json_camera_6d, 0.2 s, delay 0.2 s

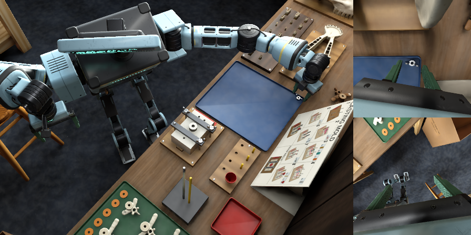R -398 46 1058, 1 52 85, -89 39 -23, 110. L 564 -105 1411, 1 51 86, 60 68 -42, 52. Base. Camera 1201, -1 -52 -85
{"right": {"position": [-0.398, 0.046, 1.058], "rotation": [0.454, 0.758, -0.469, -0.891, 0.394, -0.225], "gripper": 0.110}, "left": {"position": [0.564, -0.105, 1.411], "rotation": [0.798, -0.523, 0.298, 0.602, 0.682, -0.415], "gripper": 0.052}, "base": [0.000, 0.000, 0.000]}

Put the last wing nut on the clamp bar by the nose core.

{"right": {"position": [-0.399, 0.046, 1.058], "rotation": [0.454, 0.758, -0.469, -0.891, 0.394, -0.225], "gripper": 0.110}, "left": {"position": [0.564, -0.098, 1.422], "rotation": [0.799, -0.523, 0.299, 0.602, 0.681, -0.417], "gripper": 0.052}, "base": [0.000, 0.000, 0.000]}
